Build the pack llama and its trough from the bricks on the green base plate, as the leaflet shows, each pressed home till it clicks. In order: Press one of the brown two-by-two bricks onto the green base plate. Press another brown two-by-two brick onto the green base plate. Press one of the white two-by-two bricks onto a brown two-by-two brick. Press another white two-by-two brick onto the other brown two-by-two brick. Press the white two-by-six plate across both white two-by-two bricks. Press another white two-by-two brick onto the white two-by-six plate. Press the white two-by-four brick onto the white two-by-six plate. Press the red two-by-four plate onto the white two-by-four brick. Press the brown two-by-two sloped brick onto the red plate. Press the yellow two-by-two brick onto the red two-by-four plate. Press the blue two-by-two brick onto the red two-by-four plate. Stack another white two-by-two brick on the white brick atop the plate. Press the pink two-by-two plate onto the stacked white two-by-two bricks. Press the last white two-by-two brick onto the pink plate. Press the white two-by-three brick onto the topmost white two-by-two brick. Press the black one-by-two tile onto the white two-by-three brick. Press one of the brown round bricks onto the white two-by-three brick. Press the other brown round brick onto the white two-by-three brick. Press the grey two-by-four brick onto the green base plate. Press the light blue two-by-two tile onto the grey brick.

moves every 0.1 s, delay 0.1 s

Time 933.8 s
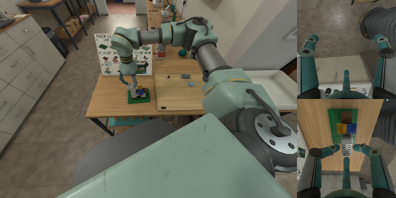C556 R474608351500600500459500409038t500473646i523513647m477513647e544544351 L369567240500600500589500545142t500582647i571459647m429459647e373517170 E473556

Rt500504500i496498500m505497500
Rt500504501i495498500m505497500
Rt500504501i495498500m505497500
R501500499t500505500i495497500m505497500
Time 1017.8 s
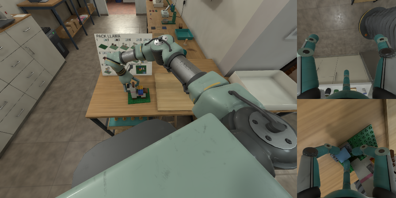C556 R471638367531595503556485419034t500474633i520512631m479513632e516556346 L369567240500600500589500545142t500582647i571459647m429459647e373517170 E473556

R502499500
R503499500
R504499500
hold
hold
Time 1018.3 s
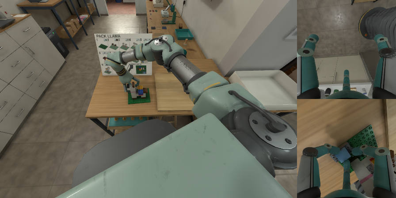C556 R471638367531595503556485419034t500474633i520512631m479513632e516556346 L369567240500600500589500545142t500582647i571459647m429459647e373517170 E473556

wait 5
R500502498499500500500
R499505497498501499500
R499506496
R500505497498500499500
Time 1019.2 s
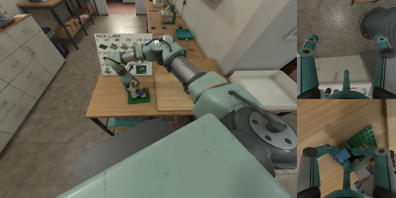C556 R471638367531595503556484419034t500474633i520512631m479513632e516556346 L369567240500600500589500545142t500582647i571459647m429459647e373517170 E473556

R501504498499500500500
hold
R502502499
R501501499
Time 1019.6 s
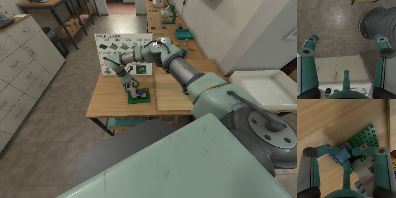C556 R471640367532595501556482419034t500474633i520512631m479513632e515558345 L369567240500600500589500545142t500582647i571459647m429459647e374517170 E473556

R501503499
R501504499m502496498
Ri499499499m503495497
Rt500503499i498499499
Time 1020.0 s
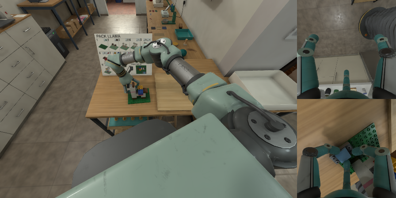C556 R471641367532595501556482419033t500474632i520512631m479513631e514558345 L369567240500600500589500545142t500582647i571459647m429459647e373517171 E473556

Ri499499499m502495498
Ri499499499m503495498
Rt500503499i498499499m503494498
Rt500504499m504494498
Ri497499499
Ri498499499m505493497
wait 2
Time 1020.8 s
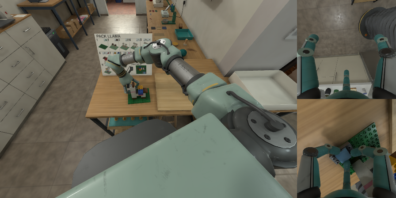C556 R471641367531595501556482419030t500475632i516510629m480513631e514559345 L369567241500600500589500545142t500582647i571459647m429459647e373517171 E473556

Rt500502499m502496499
R502499500t500500499m500500501
R502498500t500498500i502501500m499501500
R502496500t500497500i503502500m497501500
R500491500t500496501i505503501m496502500
R498486500t500495500i507504501m494502501
R497486499t500497500i507504502
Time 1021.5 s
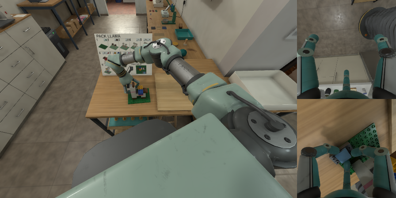C556 R471640367532595501556482419037t500471632i519511629m477515631e514557345 L369567240500600500589500545142t500582647i571459647m429459647e373517170 E473556

Ri506503502m497500501
Rt500500501
Ri502501502
hold
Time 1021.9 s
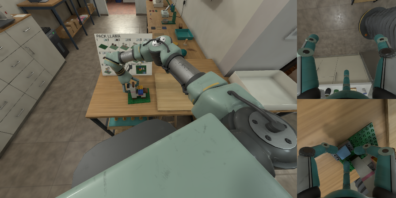C556 R470638367532595501556482419046t500469633i526515632m473515632e514556345 L369567240500600500589500545142t500582647i571459647m429459647e374517170 E473556

Ri501501501
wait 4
R502500500t500504499i496497500m504498500
Rt500504500
R502501500t500503500i496497500
Rt500505500i496498500m504498500
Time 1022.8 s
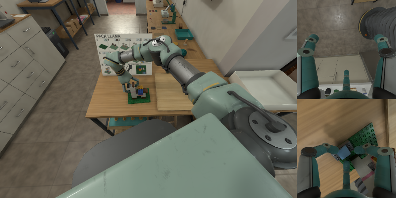C556 R470638367532595501556482419041t500472632i524514633m475514632e514556345 L369567240500600500589500545142t500582647i571459647m429459647e373517170 E473556

R501500499t500505500i496498500m504498500
R501500499i496498500
Rt500503500i496498500m504498500
R502500499t500503500i496498500m504498500
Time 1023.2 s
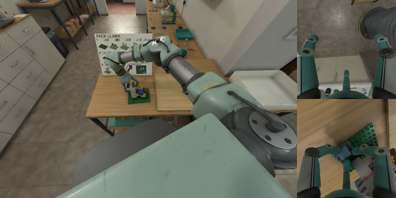C556 R470638367532595501556482419031t500477633i520512633m479512632e514556345 L369567240500600500589500545142t500582647i571459647m429459647e373517170 E473556

R502500499t500503500i496498500m504498500
Rt500504500i496497500m504498500
R501500499t500504500i496497500m504498500
R501500499t500504500i496497500m504497500
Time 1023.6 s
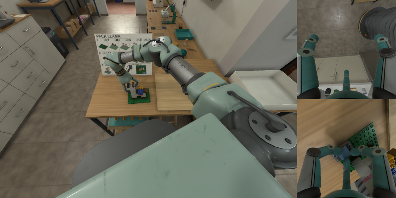C556 R470639367532595501556482419021t500481633i515509633m484510632e514557345 L369567240500600500589500545142t500582647i571459647m429459647e373517170 E473556

Rt500504500i495498500m504497500
R502500499t500504500i495498500m504497500
R502500500t500504500i495498500m504498500
Rt500505500i496497500m504498500
